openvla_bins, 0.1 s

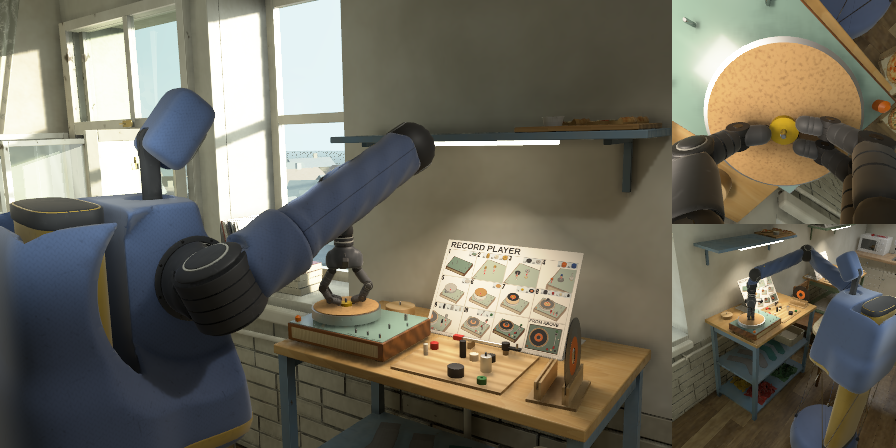R 30 238 1843, 4 99 16, -100 3 3, 26, tips 0 -26 159, 15 23 160, -15 22 160. Base. Camera 623, -3 -99 -15

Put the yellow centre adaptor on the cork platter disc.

129 128 128 128 128 128 20 128 127 129 128 129 129 128 129 129 128 128 128
